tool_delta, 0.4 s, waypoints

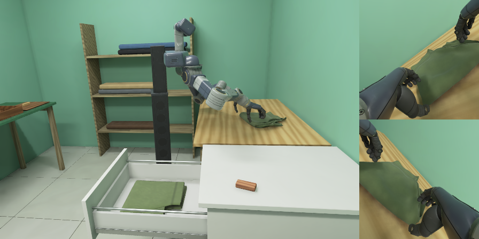R 479 487 1502, 22 97 7, 93 -23 29, 62, tips 15 8 125, 21 85 125, 4 85 126, -13 86 122, -28 88 109. L 446 486 1721, 22 98 -1, -97 22 2, 62, tips 15 -8 124, 21 -85 125, 4 -86 126, -13 -86 122, -27 -88 109. Base. Camera 747, -1 30 95, 100 4 0

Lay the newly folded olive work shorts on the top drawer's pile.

R500491536500500500499t500500500i500500500m500500500r500500500l500500500 L500509537501499499500t500500500i500500500m500500500r500500500l500500500 B500500500
